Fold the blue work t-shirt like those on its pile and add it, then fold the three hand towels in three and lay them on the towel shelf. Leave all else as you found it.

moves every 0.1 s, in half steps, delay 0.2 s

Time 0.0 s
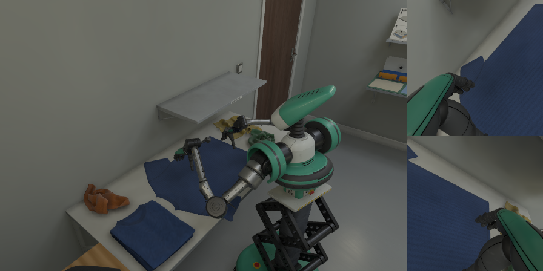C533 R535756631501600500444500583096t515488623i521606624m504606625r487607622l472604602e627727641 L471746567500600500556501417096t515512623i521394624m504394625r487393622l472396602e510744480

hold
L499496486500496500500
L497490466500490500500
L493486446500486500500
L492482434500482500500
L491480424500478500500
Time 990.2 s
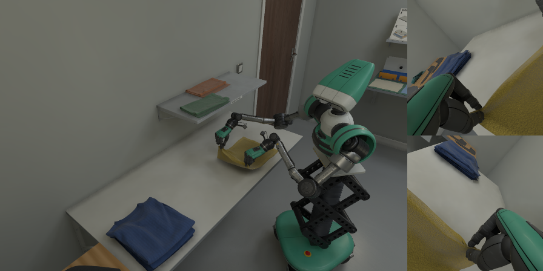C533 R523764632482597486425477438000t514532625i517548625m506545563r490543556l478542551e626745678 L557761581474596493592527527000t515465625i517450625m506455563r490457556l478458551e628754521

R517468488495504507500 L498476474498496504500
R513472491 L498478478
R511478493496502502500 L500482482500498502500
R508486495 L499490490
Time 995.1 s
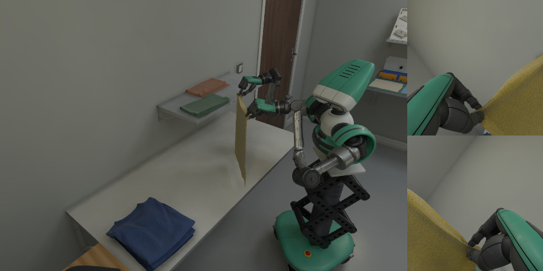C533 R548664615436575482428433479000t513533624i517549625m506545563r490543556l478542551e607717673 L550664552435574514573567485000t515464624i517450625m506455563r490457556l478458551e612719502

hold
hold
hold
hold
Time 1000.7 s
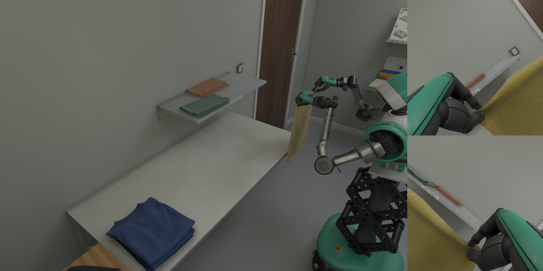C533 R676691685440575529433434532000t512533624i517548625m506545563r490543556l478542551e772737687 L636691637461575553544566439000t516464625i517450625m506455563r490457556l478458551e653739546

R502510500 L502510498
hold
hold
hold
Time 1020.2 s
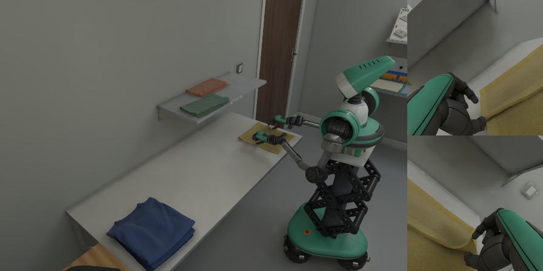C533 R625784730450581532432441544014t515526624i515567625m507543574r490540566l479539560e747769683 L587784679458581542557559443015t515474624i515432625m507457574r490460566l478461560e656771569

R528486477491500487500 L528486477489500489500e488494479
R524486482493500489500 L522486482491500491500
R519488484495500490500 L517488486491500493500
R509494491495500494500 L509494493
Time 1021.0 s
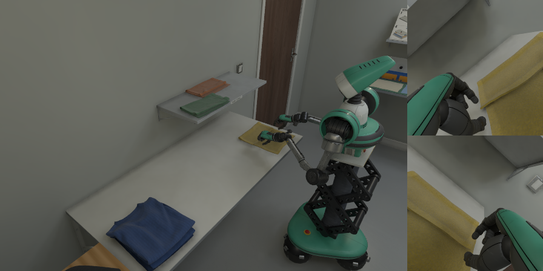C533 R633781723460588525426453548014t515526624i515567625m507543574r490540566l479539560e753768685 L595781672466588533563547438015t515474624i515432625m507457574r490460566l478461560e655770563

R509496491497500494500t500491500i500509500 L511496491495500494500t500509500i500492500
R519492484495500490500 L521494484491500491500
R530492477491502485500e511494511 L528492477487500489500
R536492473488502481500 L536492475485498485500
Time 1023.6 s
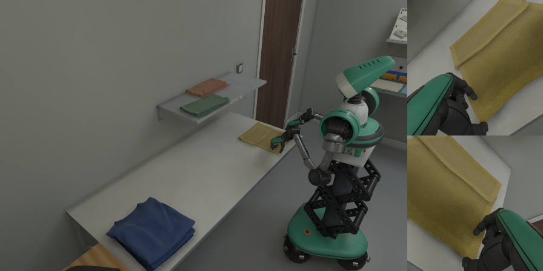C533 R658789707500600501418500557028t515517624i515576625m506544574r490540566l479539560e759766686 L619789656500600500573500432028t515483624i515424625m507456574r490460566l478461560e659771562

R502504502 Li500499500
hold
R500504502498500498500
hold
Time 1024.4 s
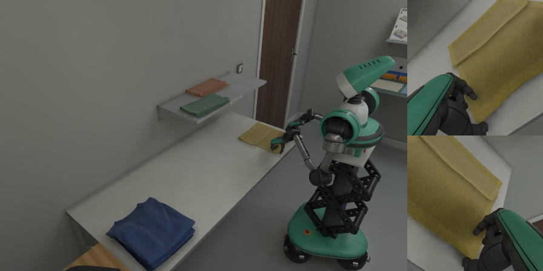C533 R658790708500600500418499557027t515518624i515576625m506544574r490540566l479539560e760766686 L620790657499600501573501432027t515483624i515424625m507456574r490460566l478461560e659771562

R498504502t500505500i500496500 L498502502t500496500i500505500
R498504502t500504500i500496500 L498502502t500496500i500505500
R498504502t500504500i500496500 L498502502t500496500i500505500
R498506502t500504500i500496500 L498502502t500496500i500505500
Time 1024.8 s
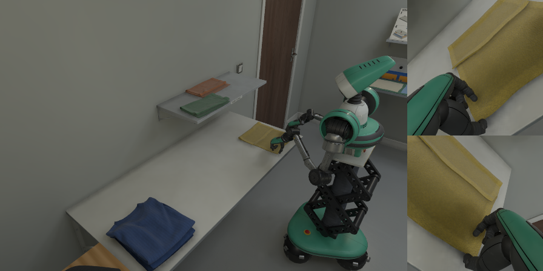C533 R658790708500600500418499557020t515523624i515573625m506544574r490540566l479539560e760766686 L619790657499600501573501432021t515478624i515428625m507456574r490460566l478461560e659771563

Rt500504500i500496500 L498502502t500496500i500505500
R498506500t500504500i500496500 L498504502t500496500i500506500
R498506502t500504500i500496500 L498504502t500496500i501506500
Rt500504500i500496500 L498504502t500496500i501506500
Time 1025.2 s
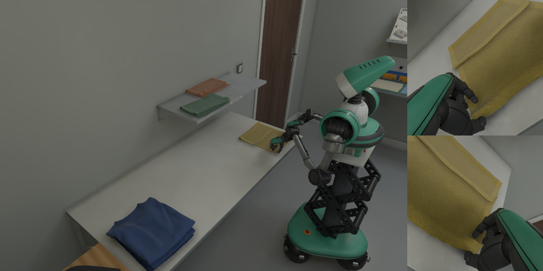C533 R657790708499600500418499557014t515528624i515570625m507544574r490540566l479539560e759766686 L619790658499600501573501432014t515473624i515432626m507456574r490460566l478461560e659771563

R498506500t500504500i500496500 L498504502t500496500i501507500
R498506500t500504500i500496500 Lt500496500i501506500
R498506502t499504500i500495500 L500504502t500496500i501507500
Rt500504500 L498504502t500496500i501507500
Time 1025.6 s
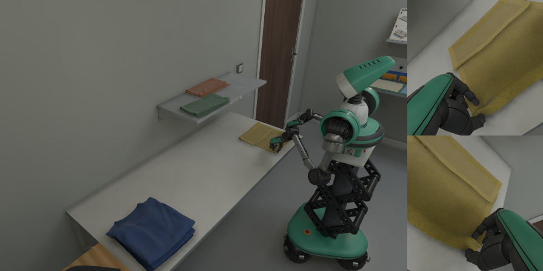C533 R656790709499600500418499557007t515533624i515567625m507544574r490540566l479539560e758766686 L618790658499600501573501432005t515468624i516439626m507456574r490460566l478461560e658771564

R498506502t500504500i501495500 Lt500495500i501508499
Rt500505500i501494500 L498506500t500495500i501509499
Rt500505500 L498506502t500494499i501508498
R500508500t500505500i501494500 Lt499493499i500503499
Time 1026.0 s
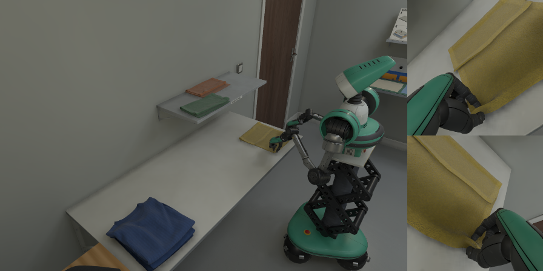C533 R656790709499600500418499557002t515537625i515563626m507544574r490540566l479539560e758766686 L618790659499600501573501432000t515465625i516444626m507456574r490460566l478461560e658771564

Rt500507500i501493500 Lt500491498i501508498l500500499
Rt500507499i500498499 Lt501483494i503516494m500500497r500500498l501499498
Rt500507499 Lt502475490i505526489r500500497l501500497
Rt501510496i502487496r500500499l500500499 Lt502474489i505526488m500500497r500500497l501499497
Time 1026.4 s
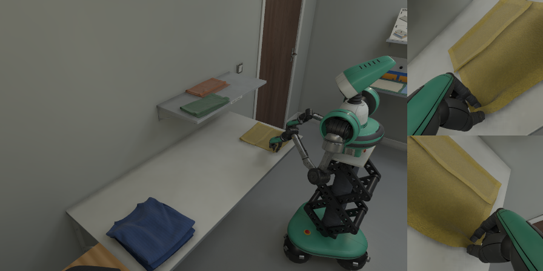C533 R656790709499600500418499557000t514541626i516560627m507544574r490540566l479539560e757766687 L618790659499600501573501432000t516464625i516445626m507456574r490460566l478461559e658771565

Rt503518492i504478493m500500497r500500497l500500497 Lm500500497r500500497
Rt503524488i505471489l501500497 Lm500500497r500500497l501500498
Rm500500497r500500497 Lm500500497r500500497l500500498
Rm500500497r500500497l501501497 Lm500500497r500500497l500500498
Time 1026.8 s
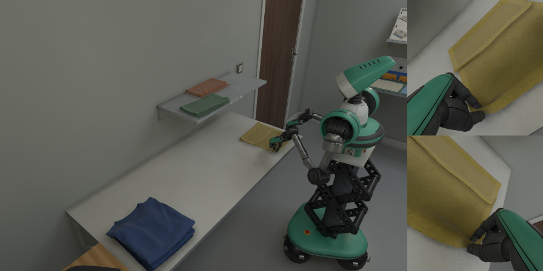C533 R656790710499600500418499557000t515541625i517558626m507544572r490540564l479539558e757766686 L618790659499600501573501432000t517463625i516447626m507456570r490460562l479460556e658771565

R502506500t503526489m500500497 Lm500500497l500500498
R498500502m500500497r500500497l500500498 L496498500m500500497r500499497l500499498
R494494505m500500497r500500497l500500498 L492490503m500500497l500499498
R491484507m500500497l500500498 L489480507
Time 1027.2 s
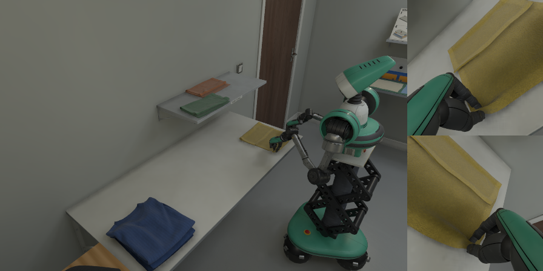C533 R656790709499600500418499557000t515541625i517557626m507544569r490540561l479540555e757766687 L618790659499600501573501432000t517463625i516447626m507456566r490460559l479460553e658771565

R489476509m500500497r500501497l500501498 L487474509m500499498r499499499l500499499
R485470511m500500497l500501498 L485472511l500499499
R485470513m500501498 L483470512r500499499
R481468516m500501498r499501499l500501499 L481468514r500499499
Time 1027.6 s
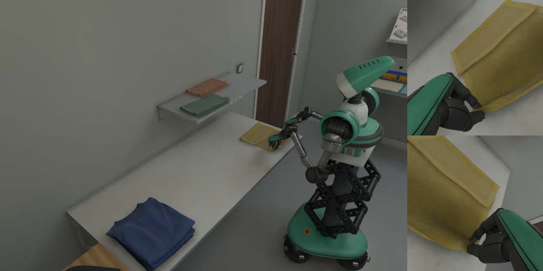C533 R653785711500600500418500557000t515540625i517557626m507544565r490541557l479541552e753766689 L615785661500600500573501432000t516463625i516447626m507455563r490458557l478458551e655771569

R479468516 L481468516r500498499
R478466518r500502499 L478466518498500498500
R478466518498500498500 L476466518
R476466520 L474466520498500498500e467488537
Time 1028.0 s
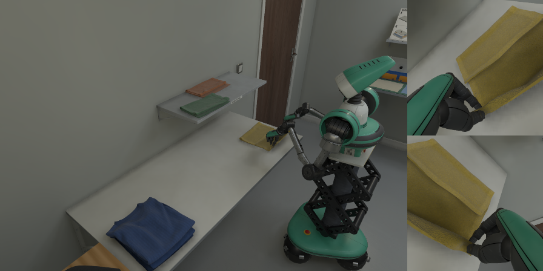C533 R650780714500600500418500557000t515540625i517557626m507545563r490541556l478542551e748766691 L611780664500600500573500432000t516463625i516447626m507455563r490457556l478458551e652770573

R474468520498500498500 L474468522498500498500e456482530
R474468520500500496500 L472468523498500498500e448476525
R472470521 L472470523e456476526
R472474521498500498500 L472474521500500496500
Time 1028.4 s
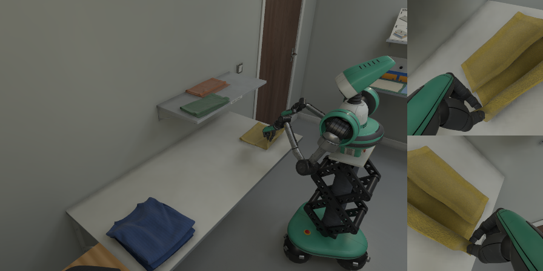C533 R645773719502600499418502557000t515540625i517557626m507545563r490543556l478542551e740764695 L606773668501600498573498432000t516463625i516447626m507455563r490457556l478458551e645767581

R472478523 L472478523498500496500
R474480522498500498500 L474480522
R474482520 L474482520e470478521
R476484518498500498500 L476484518500500498500e463474511
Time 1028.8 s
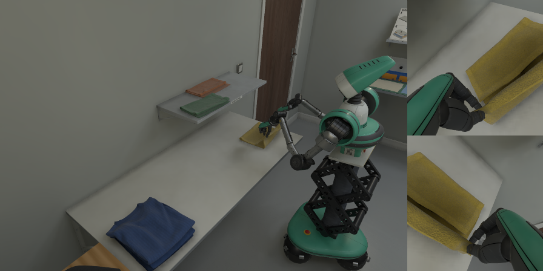C533 R639768723504600498418504557000t515540625i517557626m507545563r490543556l478542551e731761698 L600768673504600497573495432000t517463625i516448626m507455563r490457556l478458551e638763587

R478486518 L477486516e469476513
R481488516500500498500 L481490516498500498500
R485492511 L485492511
R493496507 L493494507
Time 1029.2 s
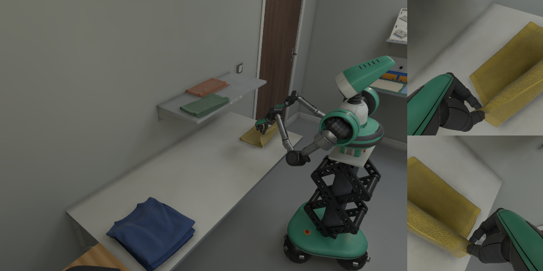C533 R634764727505600496418506557000t515540625i517556626m507545563r490543556l478542551e724758701 L595765676505600496573494432000t517463625i516448626m507455563r490457556l478458551e631758591

hold
hold
hold
L500500500
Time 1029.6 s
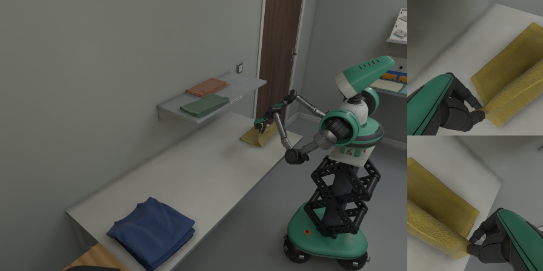C533 R632764728506600496418507557000t515540625i517556626m507545563r490543556l478542551e722756702 L594764678505600495573493432000t517463625i516448626m507455563r490457556l478458551e630757593

hold
hold
hold
hold
hold
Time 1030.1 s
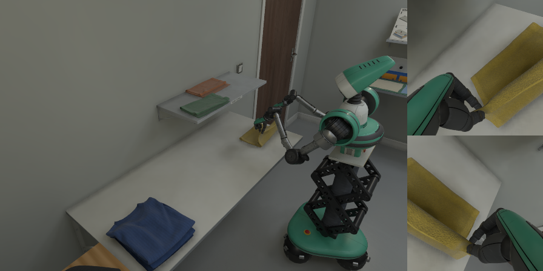C533 R632764728506600497418506557000t515540625i517556626m507545563r490543556l478542551e722756702 L594764678505600495573493432000t517463625i516448626m507455563r490457556l478458551e630757593

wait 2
R494502505498500498500 L494502505
R487506509 L487508509498500498500
R481512514498500498500 L481512514
R477514516 L480514518498500498500
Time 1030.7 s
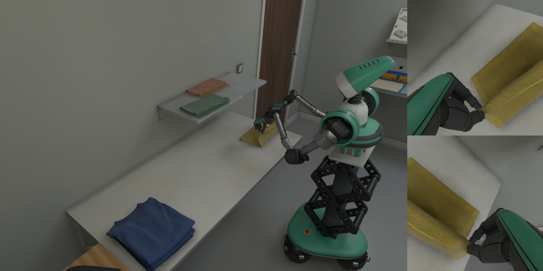C533 R632764729506600496418507557000t515540625i517556626m507545563r490543556l478542551e722756702 L593764678505600495573493432000t517463625i516448626m507455563r490457556l478458551e630757593

R476516520498500498500 L478516520498500498500e485484509
R474520520498500496500 L474520520498500496500e476478504
R474522522498500496500 L472522519e479478508
R472524523498500496500 L472524521498498496500
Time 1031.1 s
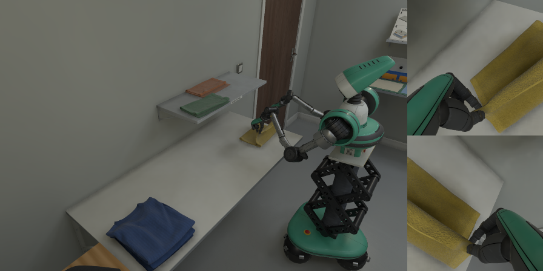C533 R628767732508600494418509557000t515540625i517556626m507545563r490543556l478542551e718754702 L589767682507600493573491432000t517463625i516448626m507455563r490457556l478458551e628754596

R472526523498500496500 L474526522498500496500
R474528522 L474528524498500496500e488480519
R474530520498500496500 L474528522498500498500e481476514
R474530520498500496500e479476512 L474530518496500498500e485476515
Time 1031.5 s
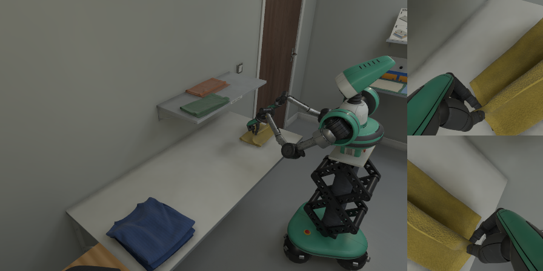C533 R622772737511599492419513557000t515540625i517556626m507545563r490543556l478542551e713750703 L583772686510599491573487433000t517464625i516448626m507455563r490457556l478458551e625750599

R476528518498500496500e483472518 L476530518498500496500e487476515
R480526520e483476512 L480528518498500496500e487474515
R481526518498500498500e480482502 L479524516e491478517
R483524514 L483520514
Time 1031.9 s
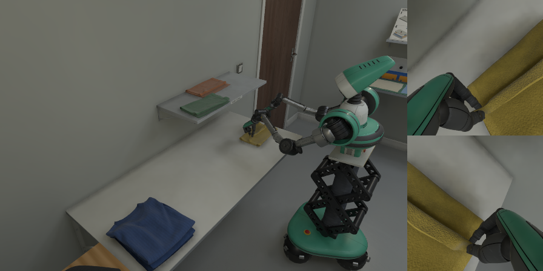C533 R616778741514599491419517556000t515540625i517556626m507545563r490543556l478542551e708746705 L578779690512599489572483433000t517464625i516448626m507455563r490457556l478458551e622745602

R485518511500500498500 L487520511500500498500
R489514507 L489514509
R494508505 L493508507
R500504502 L498502502
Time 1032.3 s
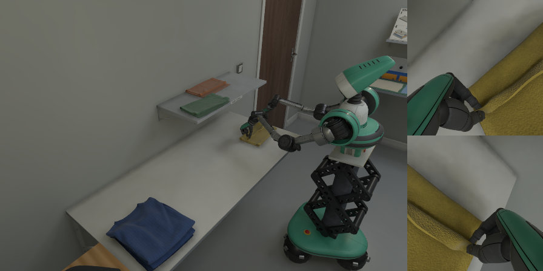C533 R613783744516598489419519556000t515540625i517556626m507545563r490543556l478542551e703742705 L575783693514598487572482433000t517464625i516448626m507455563r490457556l478458551e621741606

hold
hold
hold
R498498502i504476489 L498498500
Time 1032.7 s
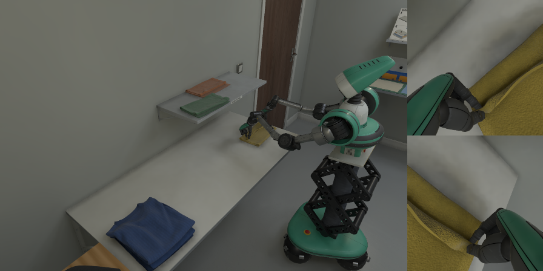C533 R612785745516598489419519556000t515540625i517556626m507545563r490543556l478542551e702741705 L574785694514598488572481433000t517464625i516448626m507455563r490457556l478458551e621741607

R496498502500500502500t502516493i502485493m500500502r500499502l500499501 L496498502500500502500t500483493i503515494m500500502r500501502l500501501
R494498503t501497498i500503498m500499504r500498506l501498505 L496496504t499501498i500495499m500502507r500502505l501501503
R494498505502500504500t500483499i499515500m500499509 L496498504502500504500t498513499i498481500m500501507r500504507l501503506
R494496505504500504500t501481499i499517500m500499505l501498506 L494496505504500504500t498516499i497479499m500500506r500502507l501502507
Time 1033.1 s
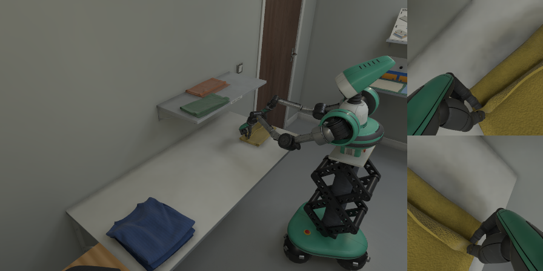C533 R611784745515598490419518556000t515540625i516556626m507545564r490542557l478541552e702741705 L573784694513598488572482433000t517464625i518448626m507455564r490457557l478459552e621741607

R494496505504500504500t500483500m500500503r500500502l500499504 L494498505504500504500t499515500i498483499m500500503
R494496505502500504500t500493500i500505500m500500502r500500502l500500503 L492496505504500504500t499506500i499494499m500500502r500499503
R495496507503500506500t500499500m499500504 L492496505502500504500m500500503r500500502l500500501
R495496507i500499500r500500502 L494496505502500504500i500501501
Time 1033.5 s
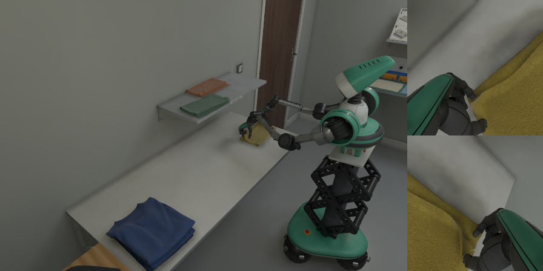C533 R610784746513599492419515557022t515521624i515573625m507544570r490541563l479539558e702741705 L572784696511599490572486432022t515479624i515427625m507457571r490460565l479461559e621741607

R494498505502500504500m500500502r500500502 L497496506502500504500
R494498503502500504500 L496498504t500499500
R496498502r500500501 L496498502502500502500i500501500
hold
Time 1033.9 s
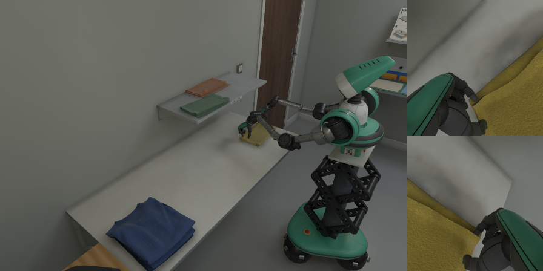C533 R609783748509599494419511557022t515521624i515573625m506543574r490541565l479539559e702741705 L570783697508599492573488432022t515479624i515427626m507456574r490460566l479461559e621740608

hold
hold
R494498503t500496500i500504500 L496500504t500503500i500497500
R490498505500498500500t500493500i500507500 L495500510t500507500i500493500
R485498509 L493498515i500494500
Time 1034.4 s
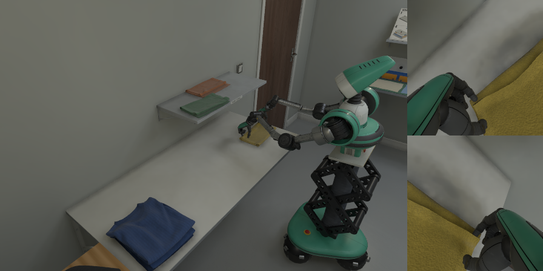C533 R608783748509599494419511557022t515521624i515573625m506543574r490541565l479539559e702741705 L570783697508599493573489432022t515479624i515427626m507456574r490460566l479461559e621740608

R483502510500496500500 L491498515
R483500510 L491498515
R487500507502496500500 L495500512
R490500505 L497500510
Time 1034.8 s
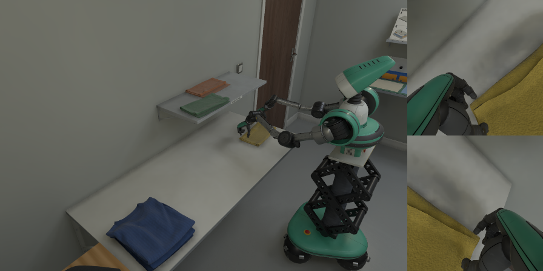C533 R605783750509599494418511556032t515515624i515579625m506543574r490541565l479539559e699737705 L569783700508599492573489432031t515485624i515421626m507456574r490460566l479461559e621738611

R494504503 L499504506
R496510500 L498510504
R498516498 L498516502
R498520498 L500520502
